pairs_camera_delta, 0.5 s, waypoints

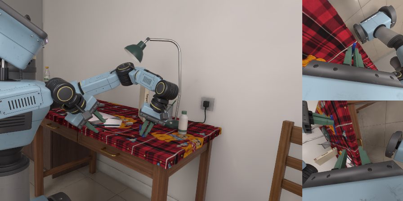R -201 93 743, 37 59 72, -49 78 -39, 36. L -31 137 817, -44 85 28, -90 -41 -18, 7. Camera 319, 7 -99 -15

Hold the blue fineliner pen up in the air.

R: position x=+24 y=+6 z=+35 rotation rx=+5.7 ry=+1.1 rz=-4.1 | L: position x=-26 y=-10 z=-1 rotation rx=-1.7 ry=-17.6 rz=+9.6 grip=-7
